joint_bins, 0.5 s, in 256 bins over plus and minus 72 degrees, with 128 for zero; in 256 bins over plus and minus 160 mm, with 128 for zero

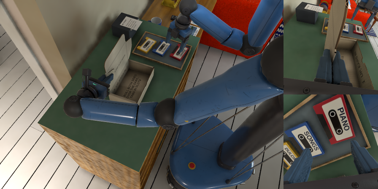R joints 1 -8 125 5 -110 -66, 390 -205 80, 11 7 -99, -91 40 -7, 76. L joints 14 31 61 68 -109 86, 582 136 156, -9 -92 -37, -100 9 3, 7. Torso joints 744. Base. Camera 261 594 903, 19 -49 -85, -93 -36 0

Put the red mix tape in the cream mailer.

132 124 130 122 126 103 206 128 128 127 128 128 128 0 128 128 128 128
